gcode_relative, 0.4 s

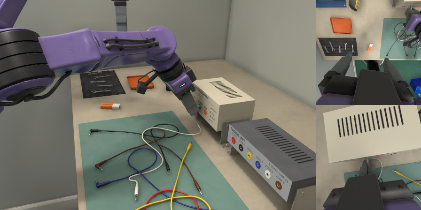R 679 33 58, 48 9 -87, 19 -98 0, 6. L 495 202 255, 0 0 -100, 0 -100 0, 94. Camera 508 -637 400, 10 89 -44, 99 -11 0

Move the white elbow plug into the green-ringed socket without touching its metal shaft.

T1 G91 G1 X-4.7 Y0.3 Z-0.2 A0.0 B0.0 C0.0 S0.0
T2 G91 G1 X0.2 Y0.4 Z0.0
